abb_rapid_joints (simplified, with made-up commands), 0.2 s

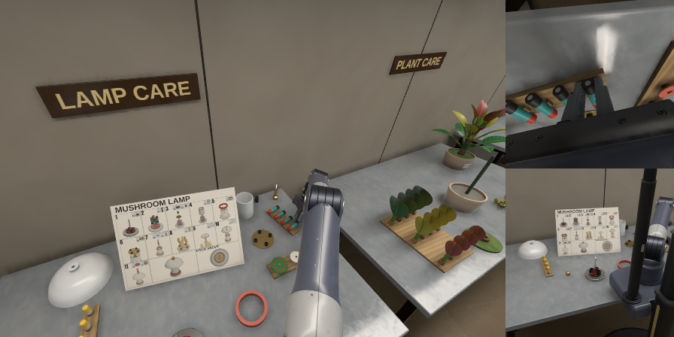R joints 41 82 27 14 91 -146, 543 -346 29, -10 40 -91, -97 -23 0, 17. Torso joints 512. Base. Head -25 34. Camera 22 115 776, 75 -34 -56, -42 -91 0
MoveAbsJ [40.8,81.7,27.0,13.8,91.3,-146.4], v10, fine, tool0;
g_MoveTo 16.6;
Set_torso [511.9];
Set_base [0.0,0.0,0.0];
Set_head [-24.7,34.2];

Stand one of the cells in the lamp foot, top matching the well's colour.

MoveAbsJ [40.6,79.3,28.8,13.5,92.1,-145.3], v100, fine, tool0;
g_MoveTo 0.0;
Set_base [0.1,-0.1,0.0];
